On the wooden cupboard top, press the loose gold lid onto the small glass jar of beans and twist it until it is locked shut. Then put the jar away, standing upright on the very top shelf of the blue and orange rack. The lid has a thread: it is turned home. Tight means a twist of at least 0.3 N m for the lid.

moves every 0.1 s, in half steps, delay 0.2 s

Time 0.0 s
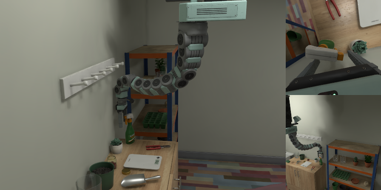C514 R462669711500600500481500402110e498589670

hold
R498500493500498500500
R497498482500496500500
R494498463500492500500
R489498443500486500500
R484500418500486500500
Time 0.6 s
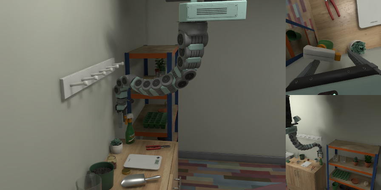C514 R461668708500600500483500401110e498590668

R481498407500492500500
R482502397501492498500
R482502397501492498496
R489504409500484500500
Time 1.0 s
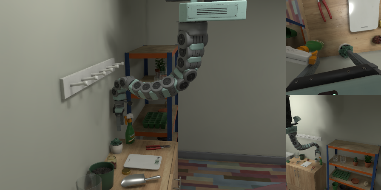C514 R458668693499600500491500400110e495591652

R498508427500472500493e504496437
R504510443501464498500e504498449
R503506453500462500492e506502456
R507508454500464500500
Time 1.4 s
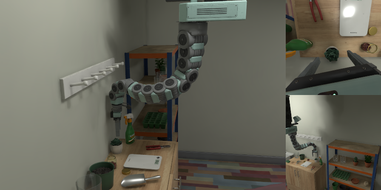C514 R456669672500600500507500400103e495591635

R509510453500464500497e512514460
R508510452500462500500e513518462
R504508456500462500497e512514464
R504508456500462500500
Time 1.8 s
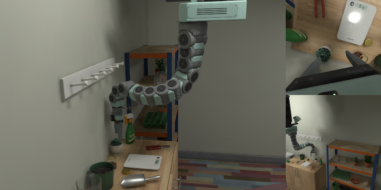C514 R458671662500600500534500406096e496592625

R506508456500462500496
R507508454500464500500
R507508454500464500497
R508510452500462500500
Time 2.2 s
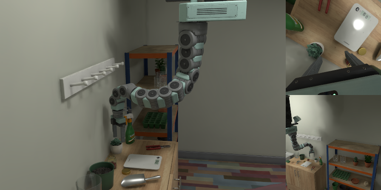C514 R459672654500600500557500418089e500595617

R507510454500462500497
R507508454500464500500
R507508454500464500496
R507510454501464498500e514498467
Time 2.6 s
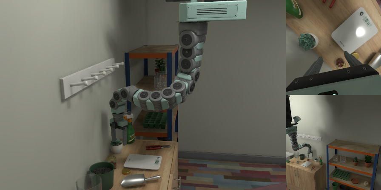C514 R460674644500600500577500436083e503596609

R505510454501462498497
R506508456500464500500
R508506459500466500500
R506506466500472500500
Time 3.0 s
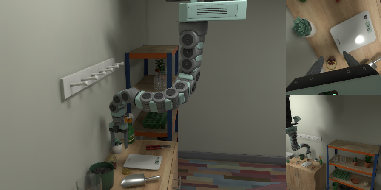C514 R462676634500600500592500460076e506596602

R503504476500482500500
R503502488500490500500
hold
hold
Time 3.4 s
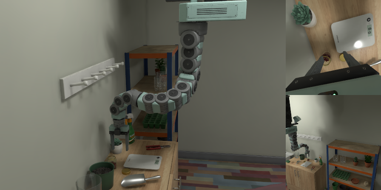C514 R463677626500600500598500480076e509597598

R500502500
B497504500
B488514500
R501500496 B479525500
B475531500
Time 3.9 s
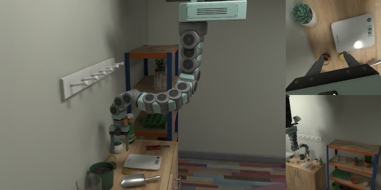C514 R463678626500600500598500481076e509597597

B478528500
B486517500
hold
hold
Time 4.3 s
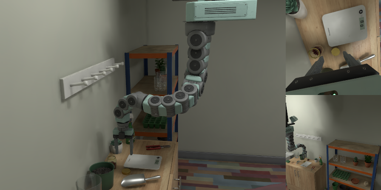C514 R471678611500600500598500481076e517597583

hold
hold
hold
hold
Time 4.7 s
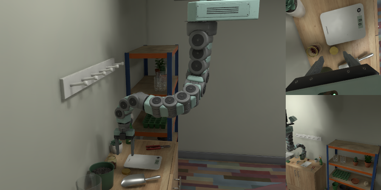C514 R471678610500600500598500481076e518597582

R501510498
R501522496
R501540496
R501558498
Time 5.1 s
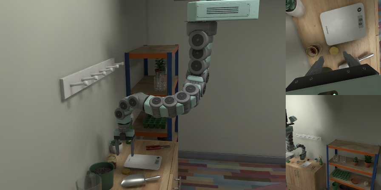C514 R471679610500600500598500481076e518598582

R501576498
R501584496
R500574500
R501558498
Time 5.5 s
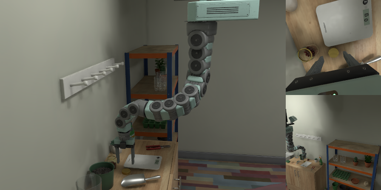C514 R472693610501600500598499481076e519604585

R500542500
R500526500
R501512498
hold
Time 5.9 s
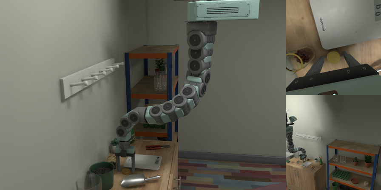C514 R472704609501600500598499481076e519611589

hold
R500500500500500500460
R500500500500500500460
R500500500500500500460
hold
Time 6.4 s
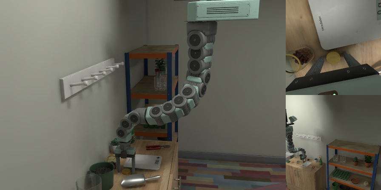C514 R472705609500600500598500481076e519612590

R500500500500500500460
R500500500500500500460
R500500500500500500460
R500500500500500500490
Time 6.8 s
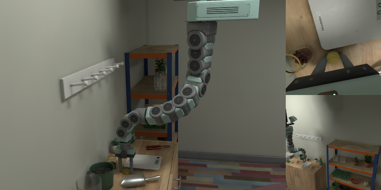C514 R472705609500600500598500481051e519612590

R500500500500500500490
R500500500500500500490
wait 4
R500490500
R500478500
R498458499500498500500
R498440501500494500500e493464479
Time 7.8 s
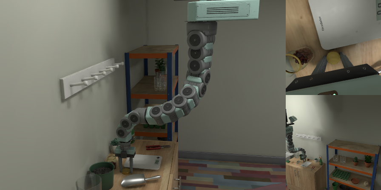C514 R472705609500600500598500481050e519611589

R493428502501484498500
R488424507501476498500
R483436510501470498500
R481456509501464498500
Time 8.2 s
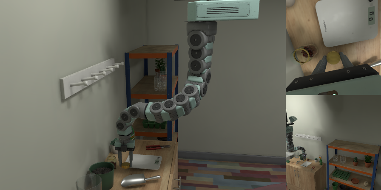C514 R472695609500600500599500484050e519605585

R480468511500464500500
R475472514500464500500
R473476515500464500500
R471480514500464500500
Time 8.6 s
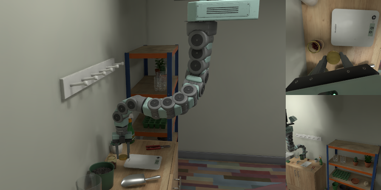C514 R468682611500600500599500511050e515600586

R473486515500464500500
R467488520500464500500
R464490523499464502500
R467494522499466502500
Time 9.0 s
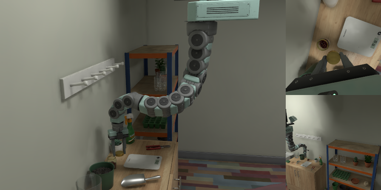C514 R462678614500600500593500537050e510599590

R468498518500468500500
R468498518500470500500
R477498514499478502500
R490502507499486502500
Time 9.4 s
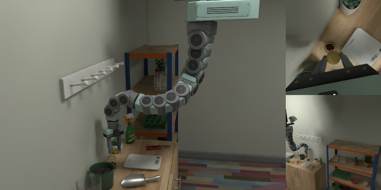C514 R455677619500600500580499560050e504598597

R493500502
R496498501500498500500
hold
hold
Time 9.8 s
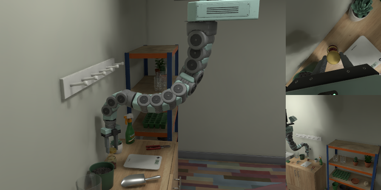C514 R451676621500600500572500569050e502598601

R500500500
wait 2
R494508505
R491518508
R493524509
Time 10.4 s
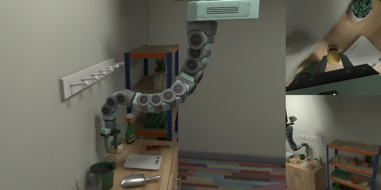C514 R451677621500600500572500569050e502598601

R497526503
R498522499
R498514501
R498510501
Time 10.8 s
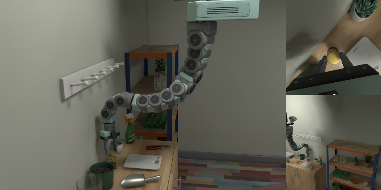C514 R450682622500600500572500569050e501599604

R499508502
R500506500
hold
hold
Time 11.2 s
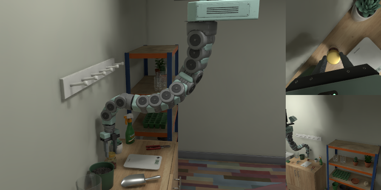C514 R449684622500600500572500569050e501601605

hold
R500504500
R500508500
R502510501500504500500
R504510499500512500500
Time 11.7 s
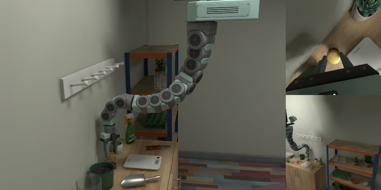C514 R449685622500600500572500569050e501601605

R504510499500524500500
R507512498500536500500
R507514498500554500500
R507514498500572500500
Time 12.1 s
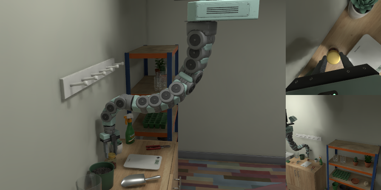C514 R449686622500600500581500559050e501601606

R507514498500590500500
R507514498500600500500
R507514498500604500500
R505514497500604500500
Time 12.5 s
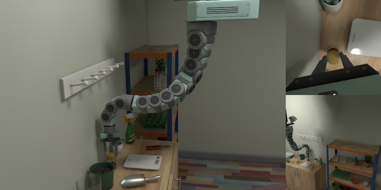C514 R449686623500600500600500507050e501601606

R505514497500606500500
R505514497500606500500
R505514497500606500500e502502501
R505516497500604500500e502502501
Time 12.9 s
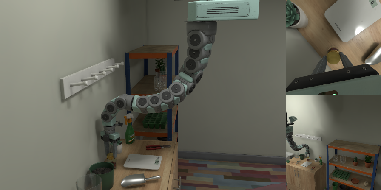C514 R450686622500600500582500443050e501601606

R505516497500604500500e502502501
R505516497500606500500e502504501
R504516499500606500500e501504502
R504516499500606500500
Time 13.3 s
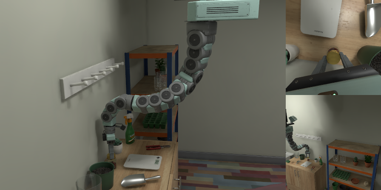C514 R450686622500600500510500400050e501601606

R504516499500606500500
R504516499500606500500
R504516499500604500500
R504516501500604500500
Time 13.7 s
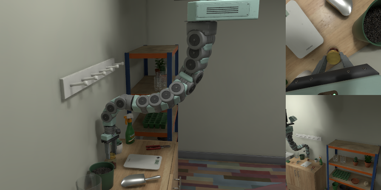C514 R450686622500600500437500422050e501601606

R504516501500606500500
R506516502500606500500
R506516502500606500500
R506516502500602500500
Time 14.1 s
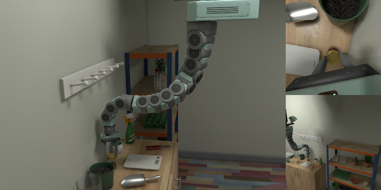C514 R449686622500600500401500488050e501601606

R506516502500590500500
R508516502500572500500
R508516500500544500500
hold
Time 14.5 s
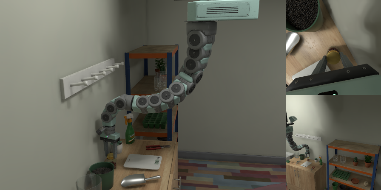C514 R449686622500600500416500554050e501601606

hold
hold
R504508499501500498510
R502502499501500498511
R500500500
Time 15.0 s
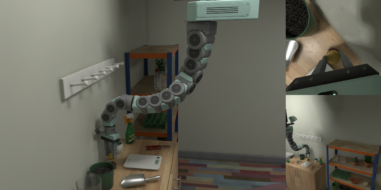C514 R449686622499600500423499564050e501602605

hold
hold
hold
hold
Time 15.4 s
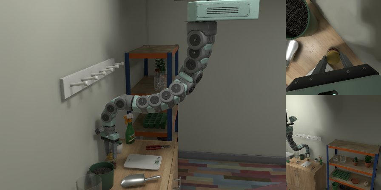C514 R449686622500600500423500564050e501601606

R500500500
R500492500500494500500
R500484500498486499500
R501482498498480499500
R502486501500478500500
